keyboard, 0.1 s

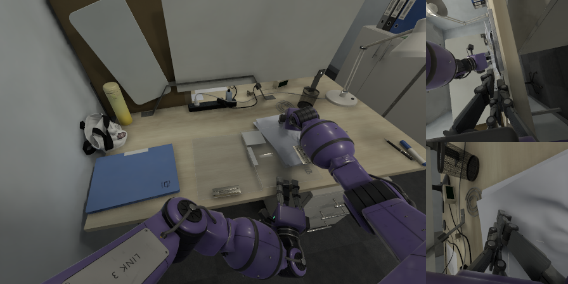R 363 568 688, 15 67 73, -13 74 -66, 0. L 267 575 344, 25 0 97, 1 100 0, 1. Camera 599, 0 72 69, 100 0 0

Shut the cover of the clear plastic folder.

R> d1 r11 s2 L> x1
